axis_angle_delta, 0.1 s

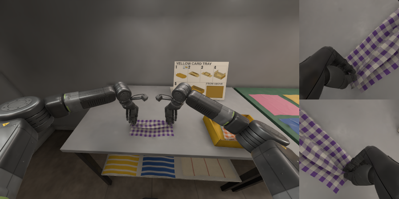R 503 -95 884, -44 -1 -90, 88 19 -43, 0, tips 14 43 125, 22 52 126, 2 50 125, -13 47 122, -28 49 109. L 497 110 887, -44 0 -90, -89 16 43, 0, tips 18 -36 125, 22 -50 126, 2 -47 124, -13 -46 122, -28 -49 109. Base. Head 2 34. Camera 118 4 1358, 78 3 -62, 4 -100 0

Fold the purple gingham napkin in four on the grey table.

right position: -0.1 0.0 -0.4; rotation: -0.04 1.00 -0.01 1.6; thumb: 0.6 3.8 -2.1; index: -0.3 -2.3 -1.1; middle: 0.2 -1.0 -0.6; little: 0.0 0.0 0.0
left position: -0.2 0.0 -0.4; rotation: -0.08 1.00 0.00 1.5; thumb: 0.3 -4.0 -2.1; index: -0.3 2.3 -1.1; middle: 0.2 0.7 -0.5; little: 0.0 0.0 0.0
base: 0.0 0.0 0.0
head: -0.2 0.0
